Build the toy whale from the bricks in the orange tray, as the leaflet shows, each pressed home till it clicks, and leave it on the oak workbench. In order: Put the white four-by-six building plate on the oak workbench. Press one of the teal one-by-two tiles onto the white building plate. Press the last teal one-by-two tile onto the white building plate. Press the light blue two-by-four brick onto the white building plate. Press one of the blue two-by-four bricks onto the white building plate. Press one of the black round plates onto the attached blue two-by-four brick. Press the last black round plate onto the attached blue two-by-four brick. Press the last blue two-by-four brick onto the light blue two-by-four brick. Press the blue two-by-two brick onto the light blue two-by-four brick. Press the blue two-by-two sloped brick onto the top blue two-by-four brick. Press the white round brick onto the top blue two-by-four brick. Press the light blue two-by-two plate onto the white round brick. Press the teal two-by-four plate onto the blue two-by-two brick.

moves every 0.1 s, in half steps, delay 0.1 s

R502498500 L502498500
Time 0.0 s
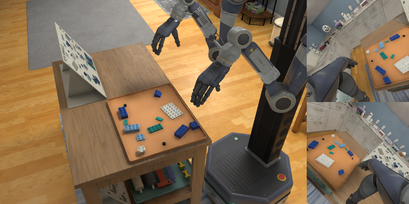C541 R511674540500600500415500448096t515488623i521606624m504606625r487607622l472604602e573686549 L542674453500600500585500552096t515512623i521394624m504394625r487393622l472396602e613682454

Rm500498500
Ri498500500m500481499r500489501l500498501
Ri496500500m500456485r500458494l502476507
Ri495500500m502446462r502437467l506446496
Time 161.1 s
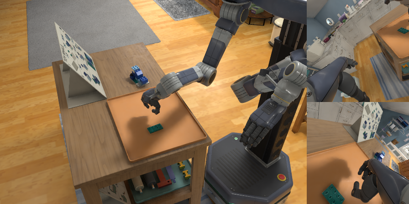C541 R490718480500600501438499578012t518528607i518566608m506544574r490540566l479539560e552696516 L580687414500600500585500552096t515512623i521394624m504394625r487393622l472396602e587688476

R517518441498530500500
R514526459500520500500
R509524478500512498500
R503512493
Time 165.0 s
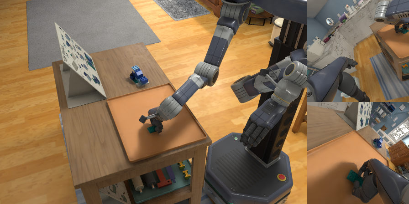C541 R493730466500600500459500591007t518531607i518562608m506544568r491540561l479540555e551686503 L580687414500600500585500552096t515512623i521394624m504394625r487393622l472396602e587688476

R502486502
R500478502m500500497r499501498l500501498
R500472502
R502468502
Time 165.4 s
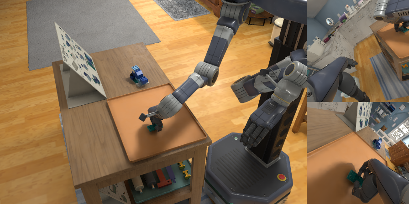C541 R493728466500600500458500591007t518531607i518562608m506544565r490540558l479540553e551686503 L580687414500600500585500552096t515512623i521394624m504394625r487393622l472396602e587688476

R502474500i501492497m500501498r500501499l500501499
R502488502
hold
Rr500502499
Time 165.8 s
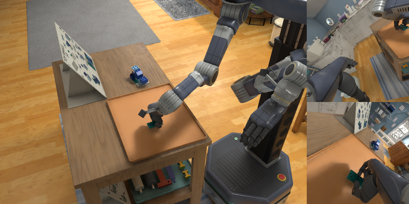C541 R493723466500600500459500591008t518530607i518562609m506545563r490541557l478542552e551685503 L580687414500600500585500552096t515512623i521394624m504394625r487393622l472396602e587688476

hold
R500488510
R496472527500498500500e518512501
R494468556500494500500e535526505
R491476586500494500500e536540523
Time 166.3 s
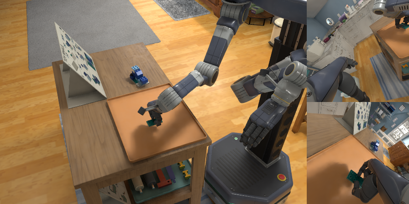C541 R492720468500600500458500591008t518530607i518562609m506545562r490543556l478542551e552687503 L580687414500600500585500552096t515512623i521394624m504394625r487393622l472396602e587688476

R488484605500494500500e527546540
R485490610500494500500e524542539
R485492610500492502500e531532530
R487492609502492502500e530524522
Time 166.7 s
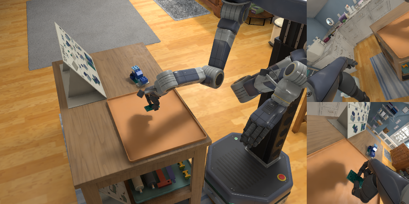C541 R490716489500600499453501588008t518530607i518561609m506545562r490543556l478542551e559696510 L580687414500600500585500552096t515512623i521394624m504394625r487393622l472396602e587688476

R486492607502494500500e518522527
R486492607502494500500
R486492607502494502500
R486492607500494502500
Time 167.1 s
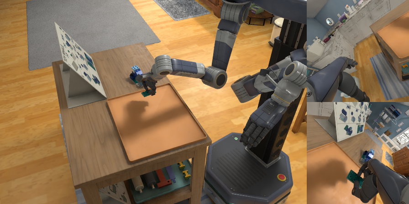C541 R486714513500600499449501586008t518530607i518561609m506545562r490543556l478542551e563701517 L580687414500600500585500552096t515512623i521394624m504394625r487393622l472396602e587688476

R486494605500494500500
R487500601500494500500
R490510580500494502500
R496520549
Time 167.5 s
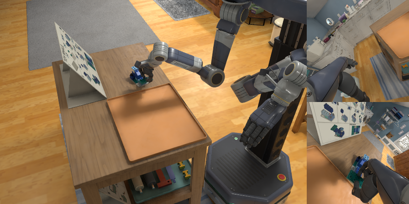C541 R483714536500600499445501583008t518530607i518561609m506545562r490543556l478542551e563705525 L580687414500600500585500552096t515512623i521394624m504394625r487393622l472396602e587688476

R499520522
R501510506502500500500
R502502500
hold
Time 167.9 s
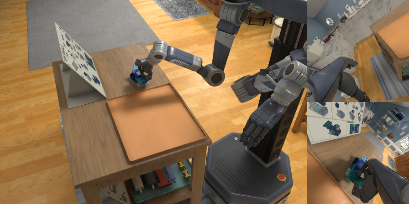C541 R482717543500600500443500582008t518530607i518561609m506545562r490543556l478542551e565706528 L580687414500600500585500552096t515512623i521394624m504394625r487393622l472396602e587688476

hold
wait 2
R504498497
hold
hold
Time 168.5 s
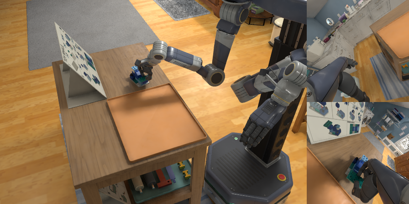C541 R482717543500600500443500582008t518530607i518561609m506545562r490543556l478542551e565706528 L580687414500600500585500552096t515512623i521394624m504394625r487393622l472396602e587688476

hold
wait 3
R502502502502498502500
R501504504503498504500
R500504502503498504500
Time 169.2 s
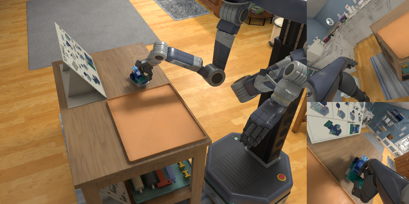C541 R482718543500600501443499582008t518530607i518561609m506545562r490543556l478542551e565707528 L580687414500600500585500552096t515512623i521394624m504394625r487393622l472396602e587688476

Rt500507497i502492495
R502502500
R502504502
hold
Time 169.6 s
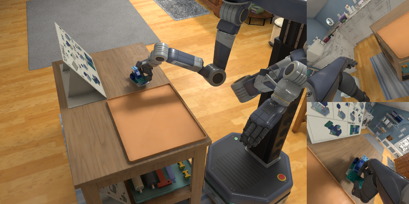C541 R482719543498600502442498582008t518530607i518561609m506545562r490543556l478542551e566707529 L580687414500600500585500552096t515512623i521394624m504394625r487393622l472396602e587688476

hold
hold
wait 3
R500504502493500495500
R499508504484500490500
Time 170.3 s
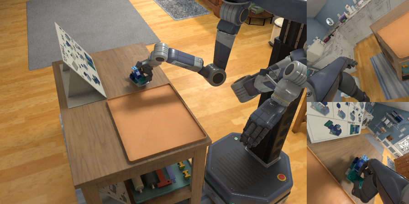C541 R482719543499600501442498582008t518530607i518561608m506545562r490543556l478542551e566707529 L580687414500600500585500552096t515512623i521394624m504394625r487393622l472396602e587688476

R499510504484500488500
R499510504488500490500
R499508504
R501508504500500500500t499508496i501494498
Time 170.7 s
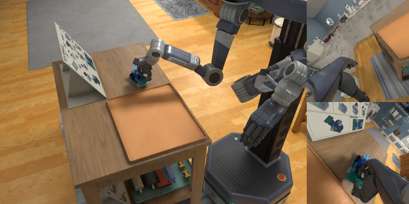C541 R482720544505600492442510581008t518530608i518561607m506545562r490543556l478542551e563705528 L580687414500600500585500552096t515512623i521394624m504394625r487393622l472396602e587688476

R501508504505500503500
R501508504507500503500
R501508504507500503500
R501506504505500503500
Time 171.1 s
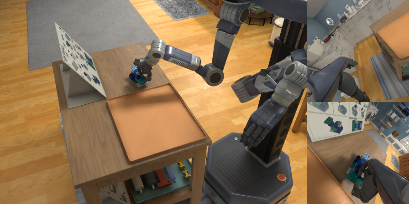C541 R482720544503600494442506581008t518530608i518561607m506545562r490543556l478542551e563706528 L580687414500600500585500552096t515512623i521394624m504394625r487393622l472396602e587688476

R502502502507500503500
R504498499507500503500
R504498499505500503500
hold
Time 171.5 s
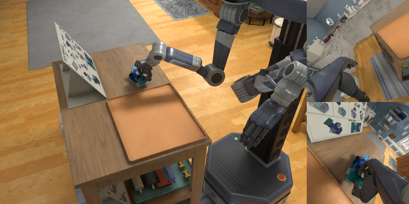C541 R481720544501600498442502582008t518530608i518561608m506545562r490543556l478542551e565707529 L580687414500600500585500552096t515512623i521394624m504394625r487393622l472396602e587688476

hold
hold
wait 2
R500500502493500495500
R499502504488500490500
